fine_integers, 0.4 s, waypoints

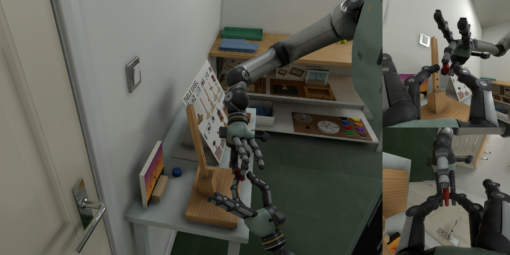R 388 79 194, -14 86 -50, -34 43 84, 9, tips 0 -14 145, 23 78 145, 0 12 146, -23 89 140. L 376 93 180, 53 -63 57, -77 -64 2, 27, tips 0 23 145, 23 -101 130, 0 -21 146, -23 -102 130. Base. Camera 409 691 727, 16 -83 -54, -98 -19 0
38757,7873,19428,-5659,26145,15446,871,0,-1401,14466,2303,7800,14477,0,1240,14637,-2303,8856,14031,37600,9340,18032,10835,-4883,20384,2657,0,2339,14467,2303,-10134,13036,0,-2088,14644,-2303,-10194,12983,0,0,0

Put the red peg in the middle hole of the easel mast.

38785,7882,19403,-5657,26153,15443,0,0,-588,14180,2303,7805,14472,0,31,14128,-2303,8808,14057,37687,9260,18160,10829,-4882,20382,2734,0,2350,14490,2303,-10343,12908,0,-2173,14664,-2303,-10279,12886,-12,-5,2
